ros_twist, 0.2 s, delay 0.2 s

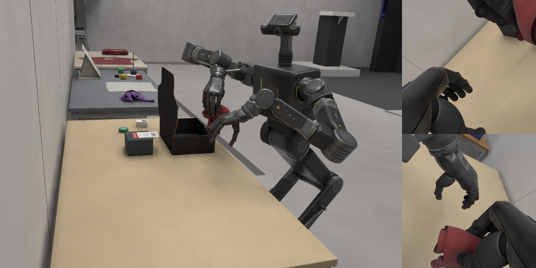R 447 78 225, 2 3 -100, 70 72 3, 13, tips 12 23 125, 21 51 126, 3 51 127, -13 50 122, -28 49 109. L 499 199 152, 18 -10 -98, -85 49 -21, 60, tips 15 -9 124, 21 -84 126, 4 -84 125, -12 -85 121, -27 -86 110. Base. Camera 1265 1252 594, -51 -80 -31, -85 52 5

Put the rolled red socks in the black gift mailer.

right_twist: {linear: {x: 0.001, y: 0.000, z: 0.000}, angular: {x: 0.00, y: 0.00, z: 0.00}}
right_gripper: {position: 0.000}
right_thumb: {thumb_x: 0.000, thumb_y: 0.000, thumb_z: 0.000}
right_index: {index_x: 0.000, index_y: 0.000, index_z: 0.000}
right_middle: {middle_x: 0.000, middle_y: 0.000, middle_z: 0.000}
right_ring: {ring_x: 0.000, ring_y: 0.000, ring_z: 0.000}
right_little: {little_x: 0.000, little_y: 0.000, little_z: 0.000}
left_twist: {linear: {x: 0.001, y: 0.000, z: 0.000}, angular: {x: 0.00, y: 0.00, z: 0.00}}
left_gripper: {position: 0.060}
left_thumb: {thumb_x: 0.000, thumb_y: 0.000, thumb_z: 0.000}
left_index: {index_x: 0.000, index_y: 0.000, index_z: 0.000}
left_middle: {middle_x: 0.000, middle_y: 0.000, middle_z: 0.000}
left_ring: {ring_x: 0.000, ring_y: 0.000, ring_z: 0.000}
left_little: {little_x: 0.000, little_y: 0.000, little_z: 0.000}
cmd_vel: {linear: {x: -0.034, y: -0.238}, angular: {z: 0.00}}
